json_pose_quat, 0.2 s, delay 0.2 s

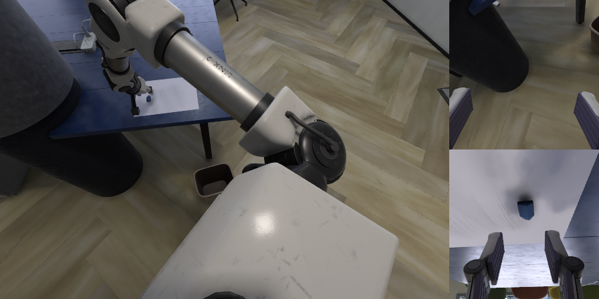R 719 -318 808, 40 -41 -82, 72 69 0, 42. L 509 329 951, 44 -63 -64, -90 -28 -34, 96. Camera 95 -50 1379, 29 -39 -88, -80 -60 0
{"right": {"position": [0.719, -0.318, 0.808], "rotation": [0.276, 0.374, 0.877, -0.119], "gripper": 0.042}, "left": {"position": [0.509, 0.329, 0.951], "rotation": [0.105, 0.685, -0.590, 0.413], "gripper": 0.096}}

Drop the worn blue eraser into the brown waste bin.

{"right": {"position": [0.729, -0.324, 0.782], "rotation": [0.284, 0.338, 0.891, -0.108], "gripper": 0.040}, "left": {"rotation": [0.104, 0.685, -0.590, 0.413]}}
